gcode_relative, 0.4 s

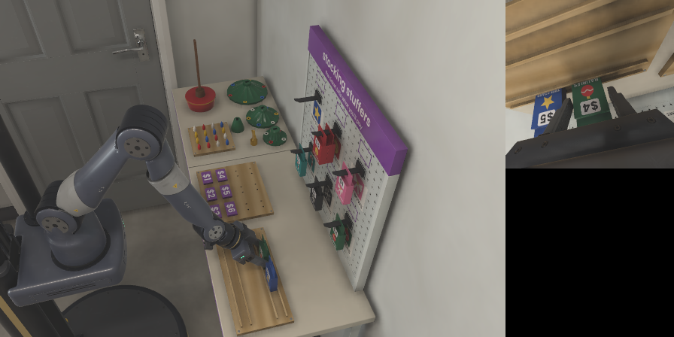R 558 -122 46, 64 -2 -77, 3 100 0, 65. Base. Camera 336 -869 1177, 18 68 -71, 97 -26 0

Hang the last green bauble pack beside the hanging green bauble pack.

G91 G1 X0.4 Y0.4 Z1.1 A0.0 B0.0 C0.2 S52.7
